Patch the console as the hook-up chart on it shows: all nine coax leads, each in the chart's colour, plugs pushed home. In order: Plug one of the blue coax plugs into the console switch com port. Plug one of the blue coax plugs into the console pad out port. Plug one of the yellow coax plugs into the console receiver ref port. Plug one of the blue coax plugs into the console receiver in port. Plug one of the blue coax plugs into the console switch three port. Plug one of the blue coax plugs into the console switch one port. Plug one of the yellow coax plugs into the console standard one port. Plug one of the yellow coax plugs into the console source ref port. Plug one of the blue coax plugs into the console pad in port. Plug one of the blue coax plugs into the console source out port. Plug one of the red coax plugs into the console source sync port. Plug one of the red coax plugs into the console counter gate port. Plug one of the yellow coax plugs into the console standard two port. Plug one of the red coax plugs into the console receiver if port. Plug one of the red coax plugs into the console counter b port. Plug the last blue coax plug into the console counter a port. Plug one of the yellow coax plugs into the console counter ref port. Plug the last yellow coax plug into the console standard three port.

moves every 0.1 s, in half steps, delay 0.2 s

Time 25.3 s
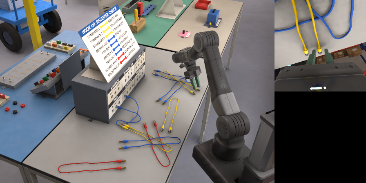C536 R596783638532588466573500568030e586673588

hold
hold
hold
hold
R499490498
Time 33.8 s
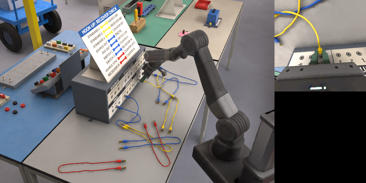C536 R507771642458589519460500408014e567663565

R483500508
R480500510
R482500509501500502500
hold
R495498504
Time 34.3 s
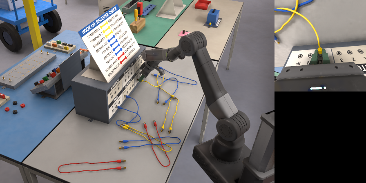C536 R504771643458589518460500408014e565665567

R500498500
R503498500
R502498499
hold
hold
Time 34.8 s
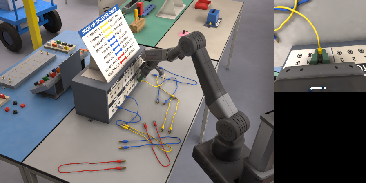C536 R503771644458589518461500408014e565665566

hold
hold
hold
hold
hold
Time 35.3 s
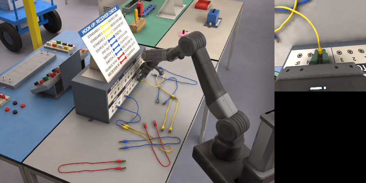C536 R503771644458589518460500408014e565665566

hold
hold
hold
hold
hold
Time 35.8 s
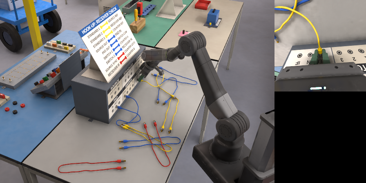C536 R503771644458589518460500408014e565665566

hold
R502498499500500500517
hold
hold
hold
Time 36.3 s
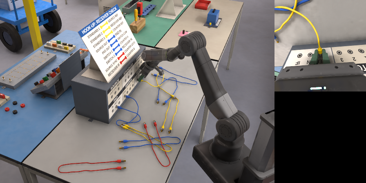C536 R503771644458589518460500408014e565665566

R504494499
R510480500
R522468509
R541462535
R556468565500502500500
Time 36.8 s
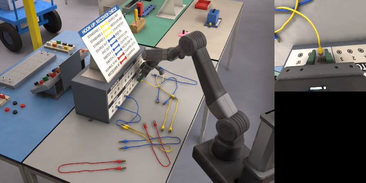C536 R505768644458589518460500408031e568663566

R562488586500504500500
R562506596500506500500
R561512602501508502500
R561512602501508502500
R560512600500510500500
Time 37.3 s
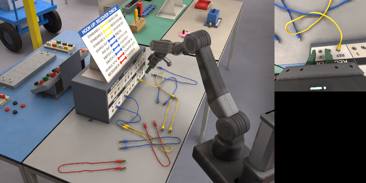C536 R518764662458589519458500409031e573667575

R559514599500514500500
R559516596503518500500
R554518589503520500500
R543524571500518500500
R529530548500512500500
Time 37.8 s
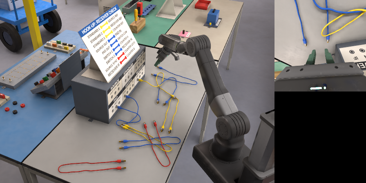C536 R534769690460588524448500415031e578681591

R516528525503508500500
R506520508
R500508500
hold
R500498497
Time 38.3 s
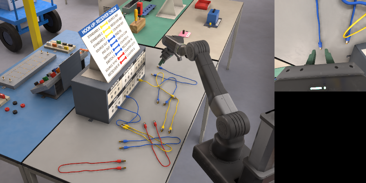C536 R541776702463588529439500421031e580692599

hold
hold
hold
R498498497
hold
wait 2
